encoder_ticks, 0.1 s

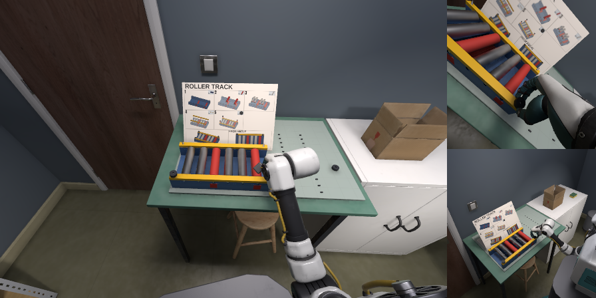R joints 7 9 122 6 -92 8, 444 -267 94, 0 0 -100, 100 -7 0, 17, tips 9 31 123, 25 62 125, 7 65 125, -10 43 56, -22 42 51. Torso joints 448. Base. Camera 71 -19 654, 69 -14 -71, -20 -98 0
2129,2152,3433,2112,1006,2139,17,9,31,123,25,62,125,7,65,125,-10,43,56,-22,42,51,448,0,0,2048

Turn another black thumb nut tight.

2131,2149,3432,2103,1002,2140,3,14,39,121,24,58,124,6,60,124,-10,43,56,-21,41,51,448,0,0,2048
